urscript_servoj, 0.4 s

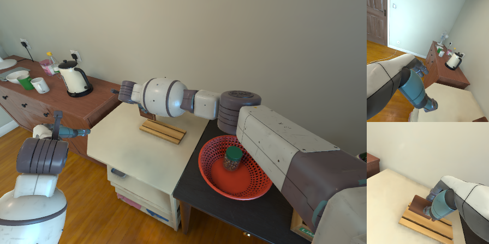R joints 82 12 -85 64 29 -81 102, 896 6 925, 15 4 -99, 76 -65 8, 0, tips 21 47 153, 29 68 154, 6 68 154. L joints 20 23 -8 131 -9 -85 100, 657 284 1070, 72 -29 -63, -37 -93 0, 91, tips 21 -2 153, 30 -113 155, 5 -113 154. Torso joints 545. Base. Head -14 44. Camera 139 -19 1528, 70 -17 -69, -24 -97 0
servoj([1.4374, 0.2017, -1.4802, 1.1222, 0.5096, -1.4176, 1.7837]) # right
rq_move(254) # right
set_thumb([0.021, 0.047, 0.153]) # right
set_index([0.029, 0.068, 0.154]) # right
set_middle([0.006, 0.068, 0.154]) # right
servoj([0.3553, 0.4062, -0.1446, 2.2809, -0.1651, -1.4863, 1.7473]) # left
rq_move(61) # left
set_thumb([0.021, -0.002, 0.153]) # left
set_index([0.030, -0.113, 0.155]) # left
set_middle([0.005, -0.113, 0.154]) # left
set_torso([0.545])
set_base([0.000, 0.000, 0.0000])
set_head([-0.2424, 0.7676])

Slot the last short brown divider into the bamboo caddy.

servoj([1.4335, 0.2716, -1.4770, 1.2355, 0.5094, -1.4333, 1.7767]) # right
rq_move(255) # right
set_thumb([0.024, 0.069, 0.144]) # right
set_index([0.029, 0.054, 0.149]) # right
set_middle([0.007, 0.061, 0.151]) # right
servoj([0.3560, 0.4049, -0.1475, 2.2829, -0.1686, -1.4893, 1.7470]) # left
set_base([0.000, 0.000, -0.0001])
